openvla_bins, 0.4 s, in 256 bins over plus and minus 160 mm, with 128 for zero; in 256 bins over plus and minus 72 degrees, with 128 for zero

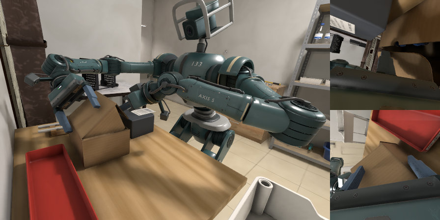R -243 19 456, 56 78 -28, -77 61 18, 109. L -149 -6 545, -80 33 51, -43 28 -86, 0. Base. Camera 296, 8 -95 -31

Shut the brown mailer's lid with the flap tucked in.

128 128 128 128 128 128 253 115 141 120 109 135 140 0 128 128 128
